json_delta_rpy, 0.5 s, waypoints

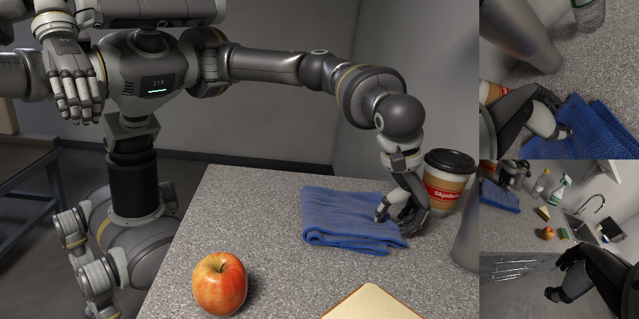R 487 -230 1113, 0 0 -100, 100 0 0, 40, tips 13 13 104, 18 66 105, 3 66 105, -10 66 102, -23 68 92. L 824 174 929, -26 -25 -93, -68 -64 36, 33, tips 13 -16 105, 18 -62 105, 3 -63 105, -10 -63 102, -23 -64 92. Camera 1056 -369 1300, -70 56 -44, 61 79 4

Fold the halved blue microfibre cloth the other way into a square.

{"right": {"position": {"x": 0.0, "y": -0.1, "z": 0.3}, "thumb": {"thumb_x": -0.1, "thumb_y": 0.1, "thumb_z": 0.0}, "index": {"index_x": 0.2, "index_y": 0.7, "index_z": 0.2}, "middle": {"middle_x": 0.0, "middle_y": 0.1, "middle_z": 0.0}, "ring": {"ring_x": 0.4, "ring_y": 0.2, "ring_z": 0.1}, "little": {"little_x": 0.1, "little_y": 0.2, "little_z": 0.0}}, "left": {"position": {"x": -5.3, "y": -4.9, "z": -2.2}, "rotation": {"roll": -3.8, "pitch": 4.0, "yaw": -0.5}, "grip": 0.19, "thumb": {"thumb_x": 0.1, "thumb_y": -9.4, "thumb_z": 0.1}, "index": {"index_x": 0.0, "index_y": 9.2, "index_z": -0.2}, "middle": {"middle_x": 0.0, "middle_y": 9.9, "middle_z": 0.0}, "ring": {"ring_x": 0.0, "ring_y": 10.0, "ring_z": 0.0}, "little": {"little_x": 0.0, "little_y": 10.0, "little_z": 0.0}}}
